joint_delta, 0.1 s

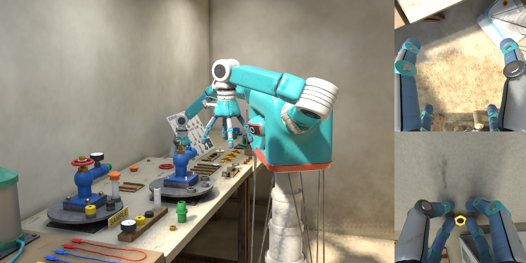R joints 77 82 -119 74 -59 48 -113, 414 -603 17, 1 2 -100, 26 -97 -2, 26, tips 0 -19 123, 19 0 123, 0 20 123, -19 0 123. L joints 53 104 -25 124 -63 102 -46, 305 402 328, 0 0 -100, 0 -100 0, 126, tips 0 73 123, 73 0 123, 0 -73 123, -73 0 123. Torso joints 451. Base. Camera 481 1699 605, -6 -98 -19, -100 7 -2

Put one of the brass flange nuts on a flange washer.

R494496501496502495498500t500500500i500500500m500500500r500500500 L500499500500500501501500 B500500500
